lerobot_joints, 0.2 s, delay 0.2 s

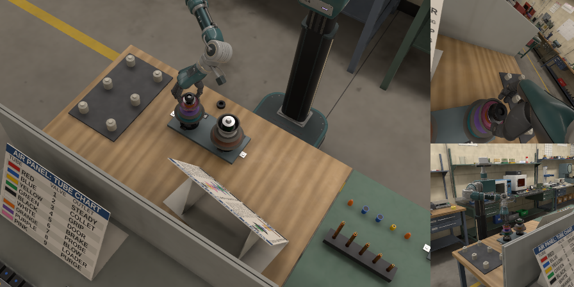R joints 86 43 -96 97 48 -86 100, 615 -196 1031, 1 -1 -100, 76 -65 1, 50, tips 15 14 125, 24 79 126, 7 80 125, -10 41 64, -22 39 57. Torso joints 797. Base. Camera 1510 445 2506, -45 -26 -85, -55 83 4
{"j1.pos": 85.9, "j2.pos": 42.8, "j3.pos": -96.4, "j4.pos": 97.1, "j5.pos": 48.1, "j6.pos": -86.3, "j7.pos": 99.5, "grip.pos": 52, "thumb_x.pos": 15.0, "thumb_y.pos": 14.1, "thumb_z.pos": 124.6, "index_x.pos": 24.2, "index_y.pos": 79.0, "index_z.pos": 125.8, "middle_x.pos": 6.5, "middle_y.pos": 79.6, "middle_z.pos": 125.2, "ring_x.pos": -9.9, "ring_y.pos": 41.3, "ring_z.pos": 63.7, "little_x.pos": -21.9, "little_y.pos": 39.4, "little_z.pos": 56.5, "t1.pos": 797.2, "forward.pos": 0.0, "left.pos": 0.0, "turn_left.pos": 0.0}

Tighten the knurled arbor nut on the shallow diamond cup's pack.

{"j1.pos": 85.7, "j2.pos": 42.1, "j3.pos": -95.9, "j4.pos": 92.0, "j5.pos": 48.1, "j6.pos": -80.8, "j7.pos": 92.2, "grip.pos": 44, "thumb_x.pos": 14.5, "thumb_y.pos": 13.8, "thumb_z.pos": 124.6, "index_x.pos": 24.1, "index_y.pos": 79.2, "index_z.pos": 125.8, "middle_x.pos": 6.6, "middle_y.pos": 79.7, "middle_z.pos": 125.2, "ring_x.pos": -9.9, "ring_y.pos": 40.3, "ring_z.pos": 65.2, "little_x.pos": -20.8, "little_y.pos": 39.3, "little_z.pos": 58.9, "t1.pos": 797.2, "forward.pos": 0.1, "left.pos": -0.1, "turn_left.pos": 0.0}
